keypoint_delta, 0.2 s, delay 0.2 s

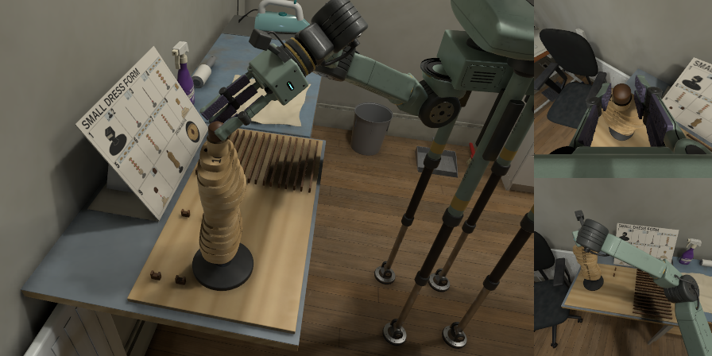R -59 369 566, -75 55 -36, -43 0 90, 38. Base. Camera 756, 3 65 76, 100 -4 0

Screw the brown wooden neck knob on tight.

R452498551617498432564500380 B500500500
